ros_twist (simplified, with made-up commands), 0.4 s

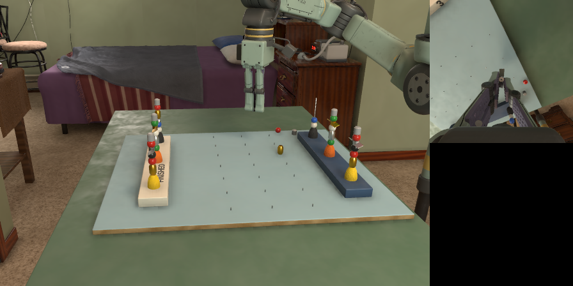R 605 -103 103, 0 0 -100, -49 -87 0, 9. Base. Camera 774 783 355, -7 -93 -37, -100 8 0

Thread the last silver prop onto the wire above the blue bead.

twist: {linear: {x: -0.091, y: 0.034, z: 0.053}, angular: {x: 0.00, y: 0.00, z: -0.69}}
gripper: {position: 0.008}
cmd_vel: {linear: {x: 0.000, y: 0.000}, angular: {z: 0.000}}
